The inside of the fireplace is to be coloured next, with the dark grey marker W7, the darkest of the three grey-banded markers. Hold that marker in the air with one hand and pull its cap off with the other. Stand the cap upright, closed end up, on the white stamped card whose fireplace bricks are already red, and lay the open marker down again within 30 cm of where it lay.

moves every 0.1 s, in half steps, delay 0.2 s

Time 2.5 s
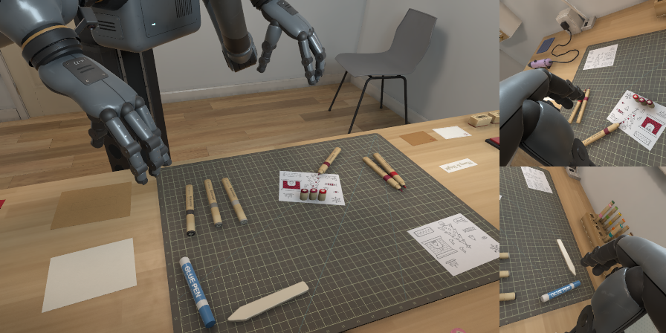C537 R455563344501600499589499453096t517487622i529606624m506607625r482607621e355544390 L518559414500600501412500547096t517513622i529394623m506393625r482393621e491573490

hold
Rm500498500
Rm500481499r501490501
Rm500456486r504458495
Ri500499500m500445464r505437468
Rm500459458r503450449
Rm500483470r501478455
Rm500496487
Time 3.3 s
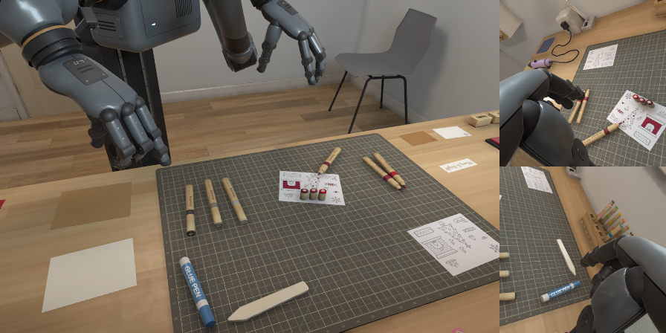C537 R455563344501600499588499453075t517487622i529605624m506553600r487550602e355544390 L518559414500600501412500547096t517513622i529394623m506393625r482393621e491573490

Rm500499494r500500492
Ri500499501m500500495
R501502506t500506502i499489502
R504506512500498500500t500511502i498484500
R509512520500494500500t500512501i499487498
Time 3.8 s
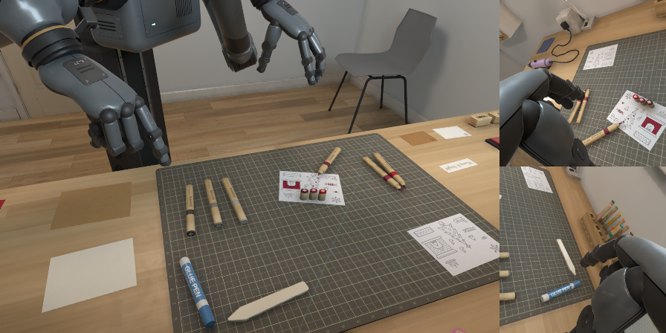C537 R455563344501600499588499453070t517487622i529604624m506544576r487540567e355544390 L518559414500600501412499547096t517513622i529394623m506393625r482393621e491573490

R512518529501492498500t500511499i499490492
R515524536501492498500t500510494i499489486
R515528540498492499500t500512487i499489487
R517528544498490499500t500511485i499490492
R518530542501490498500t500510490i499490498
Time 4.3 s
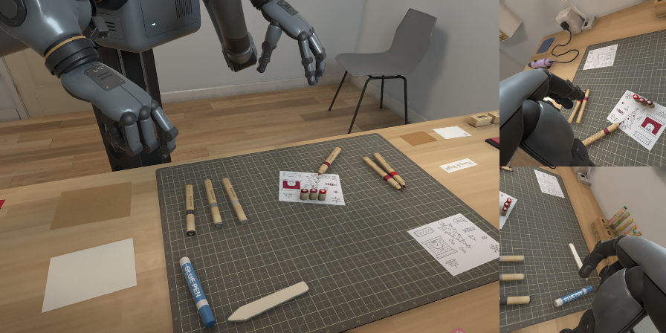C537 R458568352501600500591499459039t517506621i527579614m506544575r487540567e354545392 L518560414500600501412499547096t517513622i529394623m506393625r482393621e491573490

R510526530498492499500t500510496i499495500e478442498
R508522524498494499500t500510499i499495500e468350480
R510520525501494498500t500507498i499492497m500499499r500500499e488324471
R516526531504492498500t500499500i500498500m500499500r500501500e510364476
R519534533501490498500t500499500r500500501e520432479
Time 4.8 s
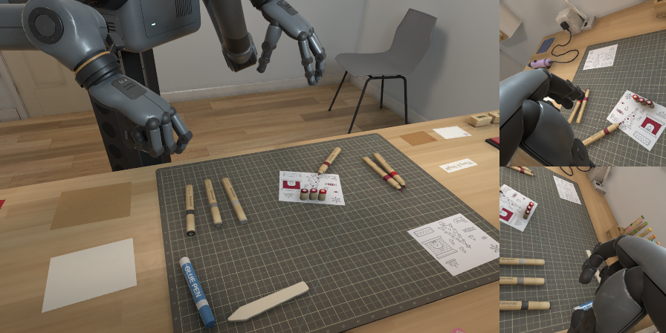C537 R462576361502600499594498466014t517524608i526566609m506544575r487540567e350522390 L518559414500600501412500547096t517513622i529394623m506393625r482393621e491573490

R518540532501488498500t500501500m500500501r500500501e521480482
R513540532499490497500t501509497i499491496m500500499r500500498e518490486
R510542532499490497500t500501500i500501500m500501500r500500499e514498485
R509544531501490498500t500500501i500503501e511512486
R508548524501490498500m500500501r500500501e510528488
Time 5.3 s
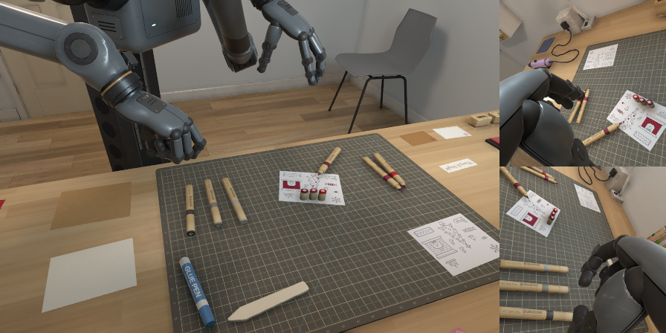C537 R466586370503600500597497475008t518528606i525562607m506543574r487541566e354512385 L518559414500600501412499547096t517513622i529394623m506393625r482393621e491573489

R507550516499490497500e512528489
R504548509499490497500e512520489
R500544504501492498500
R499538502500494500500
R500528500500494500500
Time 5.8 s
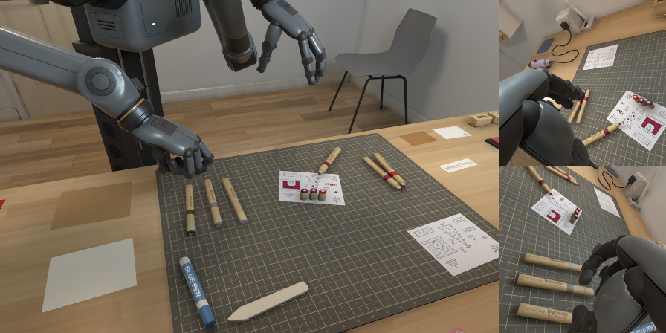C537 R467599375505600501599495484013t517526608i526567609m506544575r487540567e358517382 L518559414500600501412499547096t517513622i529394623m506393625r482393621e491573490

R502516501
hold
hold
hold
hold
R498522499
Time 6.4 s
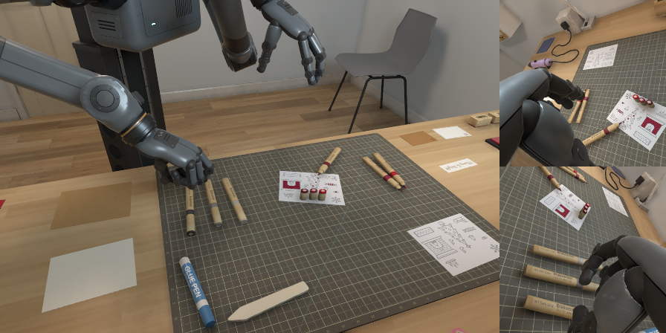C537 R467604375505600501599495487013t517526608i526567609m506544575r487540567e360519380 L518560414500600501412499547096t517513622i529394623m506393625r482393621e491573490

R498544499
R498552499499500497500
R500550500
R499538502
R499524502
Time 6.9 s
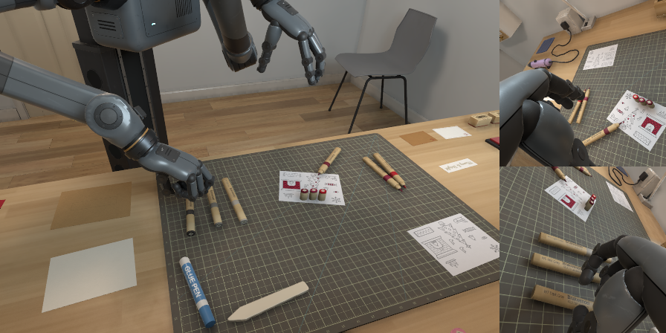C537 R467614374506600501599494487013t517526608i526567609m506544575r487540567e360528380 L518560414500600501412499547096t517513622i529394623m506393625r482393621e491573490

R499512502
hold
hold
R500500500t500503500i500497500
Rt500505500i500495500
R500502500i500495500
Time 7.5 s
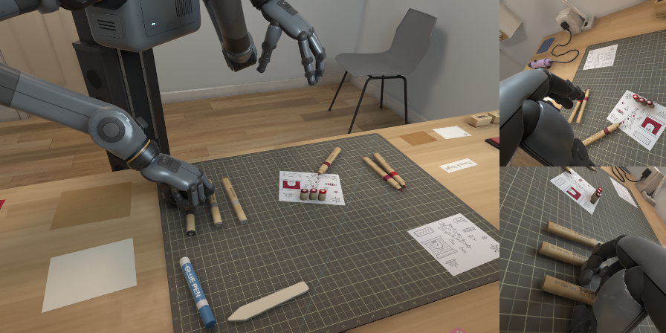C537 R467617375506600501599494487013t517526608i526567609m506544575r487540567e360532381 L518560414500600501412499547096t517513622i529394623m506393625r482393621e491573490

Ri500495500
R500500500i500495500
Rt500501500i500495500
Rt500497499i500499499
Rt500500499i500498498m500500498r500500499 Lm500507500r500502500
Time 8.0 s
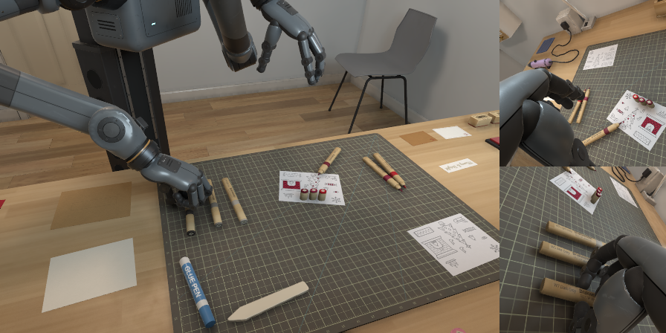C537 R467618375506600501599494487004t517531608i525559610m506544575r487540567e360532381 L518560414500600501412499547096t517513622i529394623m506393625r482393621e491573490

Ri500499499m500500497r500500497 Lm500533495r502520501
Ri500498499m500500497 Lm500555474r504551488
Rt500502500m500500497r500500497 Li500501500m500550458r505561459
Ri500497499m500500497r500500497 Lm500527462r503542450
Lm500508479
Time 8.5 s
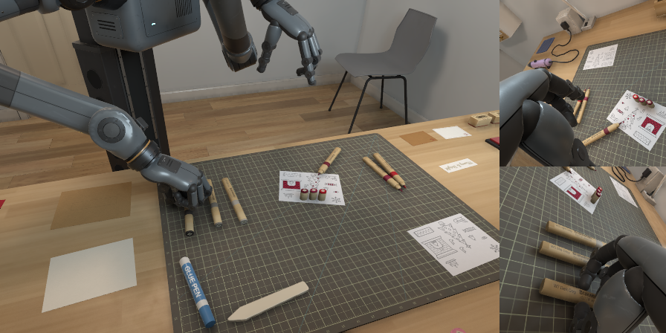C537 R467618375506600501599494487005t517530607i525558608m506544572r487541564e360532381 L518560414500600501412499547079t517513622i529394624m506440609r485433616e491573490

Rm500500498 Lm500503492
Rt501503499i500498500 Lm500501495r500500494
R500498500t501504498i500497499 Lt500497501i499508502m500500496r500499495
R503486502t501507497i500494497m500500499r500501499 L503498499499502502500t500492502i499513502
R511470505500498500500t501508497i499493496m500500497r500501498 L508496498498506503500t500488501i499515498e517496503
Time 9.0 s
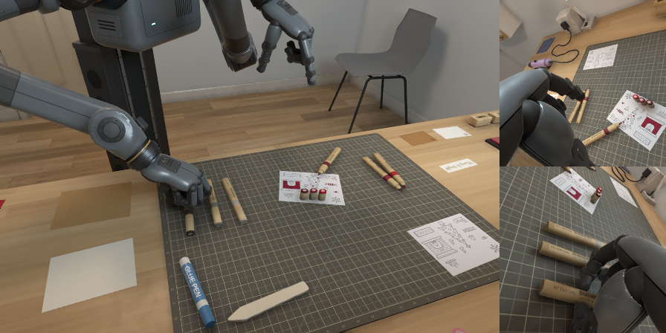C537 R467618375506600501599494487004t517530607i525558609m506544569r487541561e360532381 L518560414500600501412499547069t517512622i529397624m506456576r487460568e491573490

R521448511498494496500r500500497 L514494497497510505500t500490501i499511495e525494506
R533432516491488492500i499493497m500500497r500501497 L519494496499512506500t500490498i499510489e525492506
R535436520487482487500m500501498 L520490494497514508500t500490492i499511487e531488507
R535452520483476482500t502508497m500501498 L523490493495516508500t500488486i499511490e538484512
R535464520482474479500 L524490492495518508500t500489486i499510495e538484514
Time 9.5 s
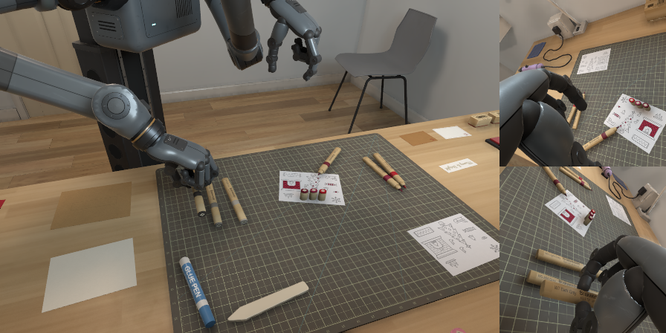C537 R474604378512599496599488496003t517531607i525557609m506544565r487542558e361525379 L521558412495600499417496555040t517495621i527420614m506456575r487460566e497571491

R537472521482472479500 L524490492496518510500t500490491i499508498e536482513
R539478520482472479500 L524490492496516510500t500490496e538480514
R541482521482474479500 L524490492494516510500t500499499i500503499e537478516
R543484522482474479500 L524490492494518510500t500499500i499505499m500500498r500500499e537478516
R544488523482472479500 L524490492496518510500t500498500i500500501m500501500r500500501e535476515
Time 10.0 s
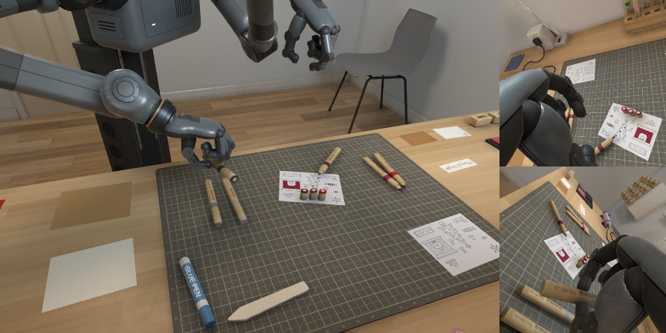C537 R483597382531594485594473522003t517531607i525557609m506545564r487542557e362528379 L527556410487599497426492567019t517480608i526431609m506456575r487460566e505566494

R544490523484474480500 L525492490496516510500t500496500i500499501m500500501r500500501e534474514
R546490521483474482500 L525492490495516508500t500499500i500499500m500500501e533474516
R544492520481474481500 L526492493495518508500t500498500i500499500e532474517
R543492522482474479500 L524492492496518510500t500498500e533470516
R543492522482472479500 L525494490495516511500e531468515
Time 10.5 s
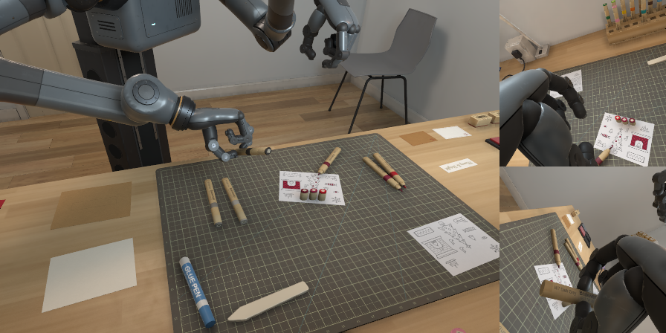C537 R496593388551583480579463549003t517531607i525557609m506545564r487542557e368537376 L533553407478597496439489579016t517478608i526433609m506456575r487460567e515560498

R546490522482472479500 L525496490494516510500e526470511
R546490521482474479500 L525496490495516508500e517476503
R544492520484474480500 L525498490495516508500
R544492520483474482500 L521504489496514510500
R544492520481474481500 L514510490497514508500
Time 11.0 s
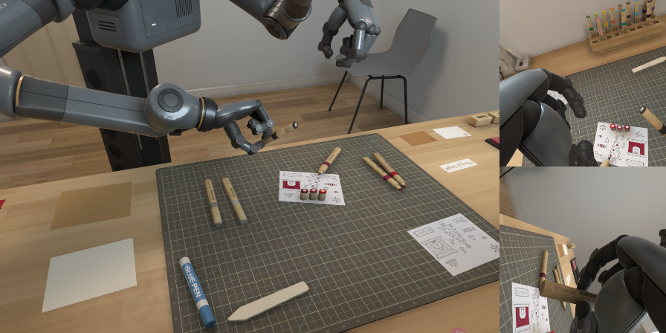C537 R509590394571568482556461573003t517531607i525557609m506545564r487542557e377543373 L540552404468595497454487588015t517476608i526432609m506456575r487460567e522552501

R544492520482472479500 L506514494496514507500
R544490520484472480500 L499518497496514507500
R545490519483474482500 L496520500497512505500
R543492518483476482500 L496518500497512505500
R534494514488480485500 L496512500499510506500
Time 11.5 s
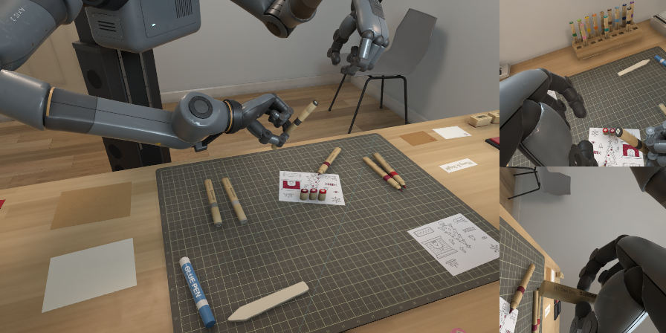C537 R523587401587550493525468591003t517531607i525557609m506545564r487542557e393547368 L542556403461592499468487594015t517476608i526432609m506456575r487460567e522550499

R520496510492486490500 L496508500500506504500
R508498505 L497504501
R502498501498498499500
hold
R500500500
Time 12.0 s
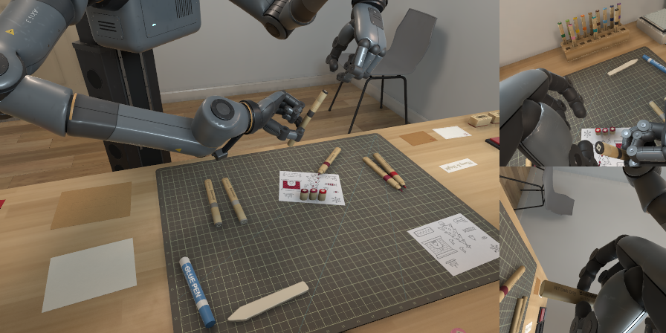C537 R529586403591542500513473596003t517531607i525557609m506545564r487542557e399548367 L541558403458591500474487596015t517476608i526432609m506456575r487460567e522551499

L499502502
L496518507496498502500
L491536511492498505500
L486548510492498505500
L484550507492498505500
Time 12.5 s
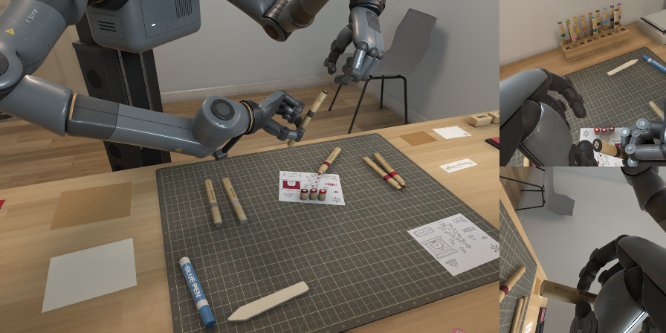C537 R529586403591542500512474596003t517531607i525557609m506545564r487542557e400548367 L540562404456590498473490596015t517476608i526432609m506456575r487460567e521555501

L485540502
L487526499
L493512500
L497504501
hold
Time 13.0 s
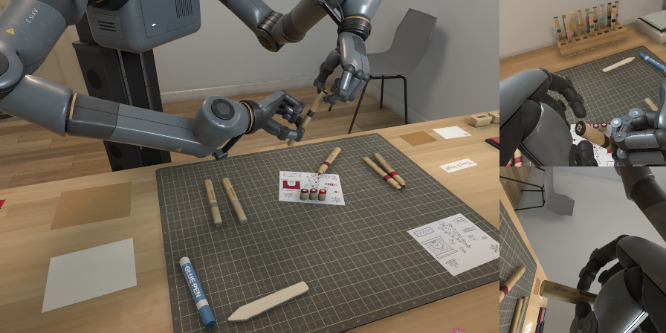C537 R529586403591542500512474596003t517531607i525557609m506545564r487542557e400548367 L536571404455589494472492596015t517476608i526432609m506456575r487460567e517562505

hold
L500504500t500495500i500505500
L498506499
L498504499499500502500i500505500
Li500505500
Lt500499500i500505500
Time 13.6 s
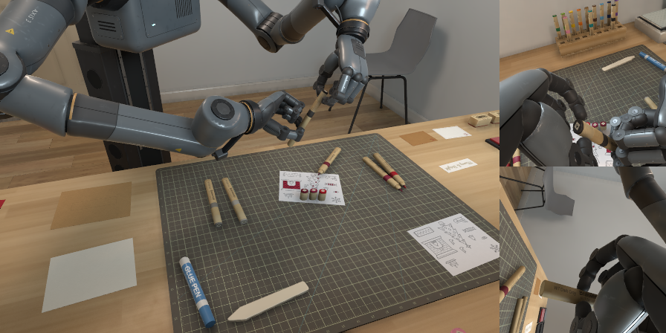C537 R529586403591542500512474596003t517531607i525557609m506545564r487542557e400548367 L536572404454589494472492596009t517472608i525436609m506456575r487460567e517562505

Lt500498500i500505500
Lt500497500i500505500
Lt500497498i499505497r500500499
Lt502485492i499514490m500500497r500500497
Lt504475485i498522482
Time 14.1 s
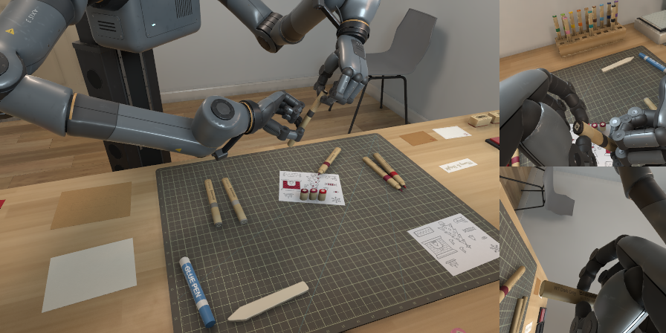C537 R529586403591542500513474596003t517531607i525557609m506545564r487542557e400548367 L536572404454589494472493596004t517470608i525442610m506456575r487460567e517562505

Lt505473484i498524481m500500497r500500497
Rt502507498i499492495r500501499 Lt507472483i498526480m500500497r500500497
Lt508472483i498526479m500500497r500500497
Lt508472482m500500497r500500497
Li498526478m500500497r500500497
